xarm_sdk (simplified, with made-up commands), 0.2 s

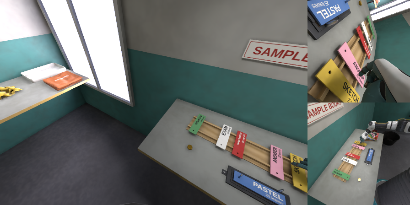R 398 -646 71, 46 -24 -86, 48 87 2, 47, tips 15 4 125, 15 89 125, 6 43 74, -10 40 66, -21 39 60. Base. Camera 79 5 662, 76 11 -64, 14 -99 -1
arm.set_servo_cartesian([398.2, -646.1, 70.8, 178.9, 31.0, 150.5])
arm.set_gripper_position(415)
arm.move_thumb(14.7, 4.3, 124.6)
arm.move_index(15.2, 88.9, 125.5)
arm.move_middle(6.1, 43.5, 73.8)
arm.move_ring(-9.6, 40.1, 66.0)
arm.move_little(-21.0, 39.0, 59.5)
base.move(0.0, 0.0, 0.0)

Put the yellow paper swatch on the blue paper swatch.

arm.set_servo_cartesian([396.5, -645.2, 47.8, 179.3, 31.2, 151.2])
arm.set_gripper_position(359)
arm.move_thumb(14.7, 8.3, 124.5)
arm.move_index(15.2, 83.9, 125.5)
arm.move_middle(6.1, 43.5, 73.9)
arm.move_little(-20.7, 38.9, 59.6)
base.move(0.0, -0.1, 0.0)
